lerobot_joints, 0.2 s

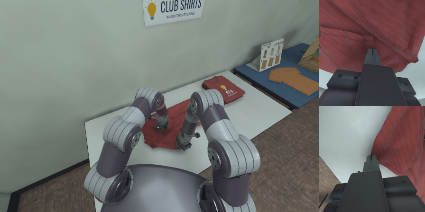R joints -20 35 36 109 0 1 -106, 337 -90 48, 0 0 -100, 81 58 0, 2. L joints -18 49 28 82 0 22 -91, 454 58 36, -1 0 -100, -95 33 0, 2. Torso joints 728. Base. Camera 19 11 840, 64 9 -77, 15 -99 0
{"right_j1.pos": -19.8, "right_j2.pos": 34.7, "right_j3.pos": 35.7, "right_j4.pos": 108.6, "right_j5.pos": 0.0, "right_j6.pos": 0.7, "right_j7.pos": -105.8, "right_grip.pos": 2, "left_j1.pos": -18.3, "left_j2.pos": 48.8, "left_j3.pos": 27.8, "left_j4.pos": 81.8, "left_j5.pos": 0.4, "left_j6.pos": 21.8, "left_j7.pos": -91.0, "left_grip.pos": 2, "t1.pos": 728.0, "forward.pos": 0.0, "left.pos": 0.0, "turn_left.pos": 0.0}

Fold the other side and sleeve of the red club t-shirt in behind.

{"right_j1.pos": -19.8, "right_j2.pos": 34.7, "right_j3.pos": 35.7, "right_j4.pos": 108.6, "right_j5.pos": 0.0, "right_j6.pos": 0.7, "right_j7.pos": -105.9, "right_grip.pos": 1, "left_j1.pos": -18.3, "left_j2.pos": 49.4, "left_j3.pos": 28.3, "left_j4.pos": 81.8, "left_j5.pos": 0.4, "left_j6.pos": 20.8, "left_j7.pos": -91.6, "left_grip.pos": 13, "t1.pos": 728.0, "forward.pos": 0.0, "left.pos": 0.1, "turn_left.pos": 0.0}
